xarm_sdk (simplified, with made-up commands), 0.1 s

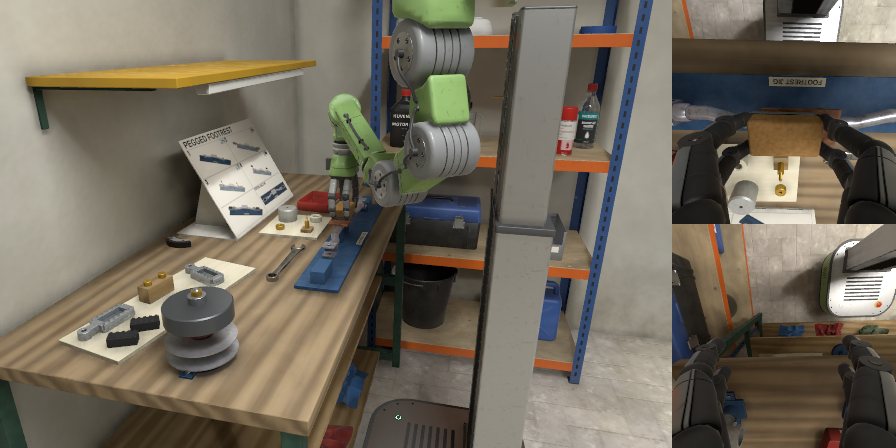R 137 -518 83, 0 0 -100, 0 100 0, 126, tips 18 -74 147, 18 74 147, -18 74 147, -18 -74 147. L 309 -106 86, 0 1 -100, 1 100 1, 72, tips 18 45 146, 18 -43 146, -18 -43 146, -18 45 146. Base. Camera 13 1119 505, 24 -91 -35, -97 -25 -1
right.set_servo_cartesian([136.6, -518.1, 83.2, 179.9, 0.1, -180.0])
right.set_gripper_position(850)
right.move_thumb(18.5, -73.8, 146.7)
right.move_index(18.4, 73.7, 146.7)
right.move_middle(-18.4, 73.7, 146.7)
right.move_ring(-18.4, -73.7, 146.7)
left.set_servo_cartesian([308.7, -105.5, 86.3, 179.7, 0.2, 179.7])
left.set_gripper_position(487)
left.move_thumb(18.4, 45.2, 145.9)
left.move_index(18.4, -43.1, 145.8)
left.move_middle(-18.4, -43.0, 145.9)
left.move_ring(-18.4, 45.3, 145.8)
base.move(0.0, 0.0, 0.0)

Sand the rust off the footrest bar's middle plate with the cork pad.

right.set_servo_cartesian([137.0, -519.8, 82.2, 179.9, 0.2, -180.0])
right.move_index(18.4, 73.6, 146.7)
right.move_middle(-18.4, 73.6, 146.7)
left.set_servo_cartesian([308.1, -77.7, 80.8, 179.9, 0.1, 179.7])
left.set_gripper_position(387)
left.move_thumb(18.4, -6.2, 126.6)
left.move_index(18.4, 24.6, 108.6)
left.move_middle(-18.4, 24.7, 108.6)
left.move_ring(-18.4, -25.2, 108.3)
base.move(0.0, -0.2, 0.0)
